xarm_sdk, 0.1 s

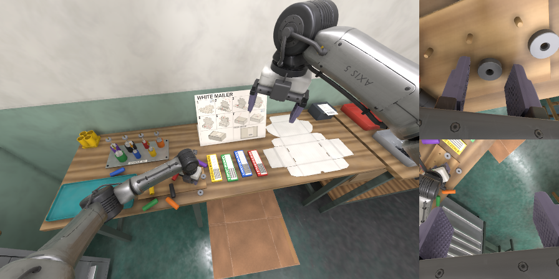R 582 19 491, 0 0 -100, 0 -100 0, 94. L 501 257 33, 0 0 -100, 9 -100 0, 43. Camera 230 32 740, 59 27 -76, 42 -91 0
right.set_servo_cartesian([581.9, 18.7, 491.1, -180.0, 0.0, 0.0])
right.set_gripper_position(850)
left.set_servo_cartesian([501.0, 256.9, 32.9, 180.0, 0.1, 5.0])
left.set_gripper_position(387)

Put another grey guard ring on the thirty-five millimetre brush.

right.set_servo_cartesian([581.9, 19.0, 491.2, -180.0, 0.0, 0.0])
left.set_servo_cartesian([501.0, 256.9, 23.9, 180.0, 0.1, 5.0])
left.set_gripper_position(53)
